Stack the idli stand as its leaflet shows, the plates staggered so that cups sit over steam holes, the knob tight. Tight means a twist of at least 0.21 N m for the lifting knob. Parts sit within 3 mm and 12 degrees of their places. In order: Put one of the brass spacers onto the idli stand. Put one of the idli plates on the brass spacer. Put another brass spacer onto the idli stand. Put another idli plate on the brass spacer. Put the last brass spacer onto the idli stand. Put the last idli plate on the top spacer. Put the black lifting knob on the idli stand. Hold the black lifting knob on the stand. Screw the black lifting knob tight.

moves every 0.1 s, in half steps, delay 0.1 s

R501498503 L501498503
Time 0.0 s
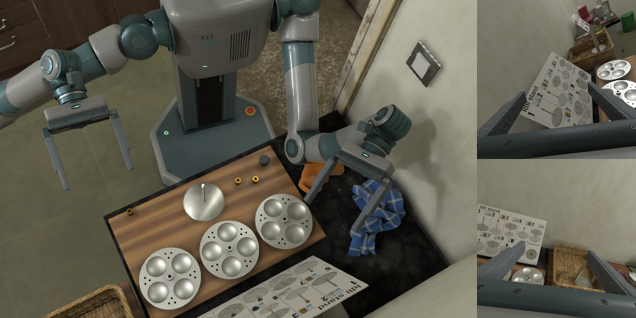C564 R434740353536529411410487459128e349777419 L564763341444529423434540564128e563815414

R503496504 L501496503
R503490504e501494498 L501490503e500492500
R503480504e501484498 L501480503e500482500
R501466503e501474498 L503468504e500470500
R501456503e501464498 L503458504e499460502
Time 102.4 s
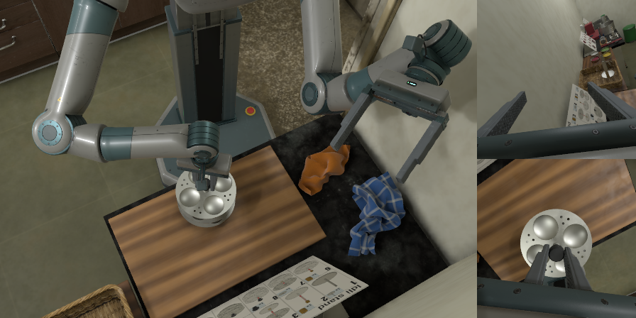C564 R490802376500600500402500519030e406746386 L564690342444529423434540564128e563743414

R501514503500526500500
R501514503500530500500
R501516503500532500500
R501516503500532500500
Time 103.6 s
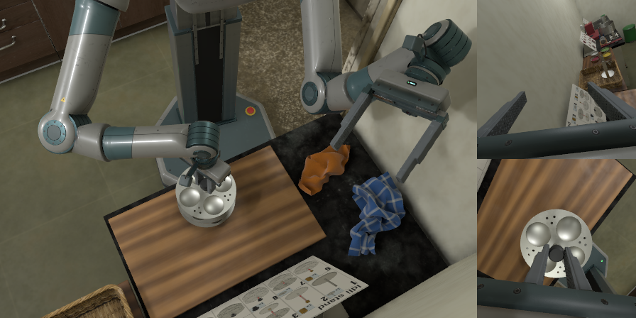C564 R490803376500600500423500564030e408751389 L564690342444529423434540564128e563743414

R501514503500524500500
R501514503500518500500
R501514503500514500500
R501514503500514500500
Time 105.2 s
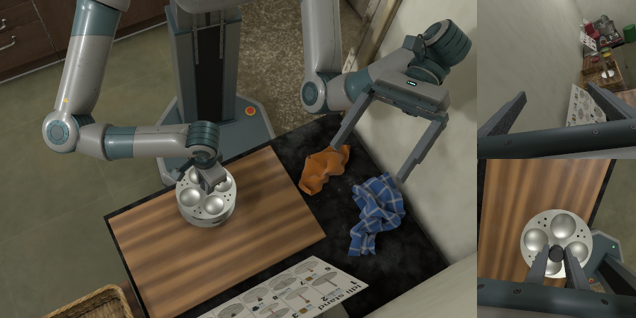C564 R490803376500600500441500581030e409754391 L564690341444529423434540564128e563743414

hold
R501500503
R501500503500498500522
hold
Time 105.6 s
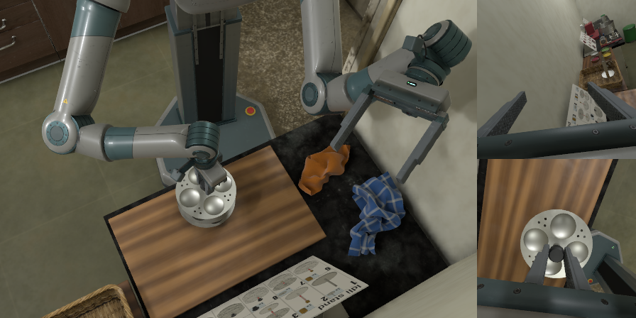C564 R490803375500600500441500580044e409754391 L564690341444529423434540564128e563742414

hold
R501498503
R501496503
R498478504e497482487
R496456503499500497500e491472482
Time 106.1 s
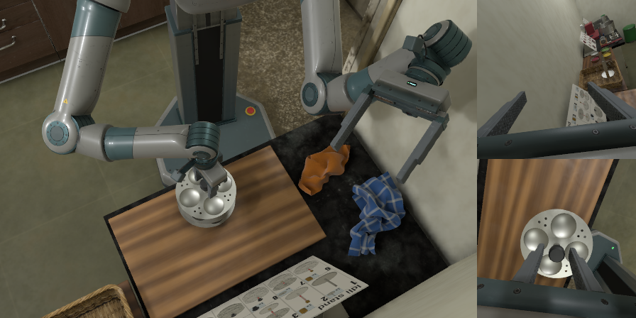C564 R490803375500600500440500580052e409754391 L564690341444529423434540564128e563742414

R489434504496500485500e460466491
R481426506493500470500e421468515
R466430510490500457500
R450440516490500453500
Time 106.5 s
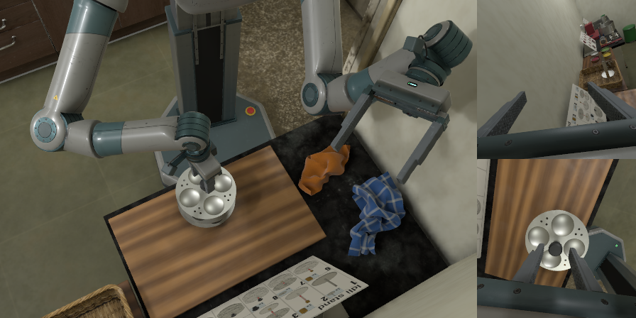C564 R487792376513599497441510580052e398748392 L564690341443529423434539564128e563742414

R438454518489500450500
R429466521489500450500
R425478521490500448500
R423484520489500450500
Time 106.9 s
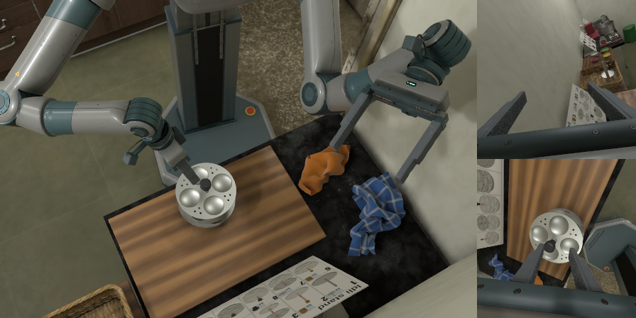C564 R477786379539592491447530579052e371741408 L564690341443529423434540564128e563742414

R426490519488500452500
R431492517488500456500
R452494512492500467500
R472494506
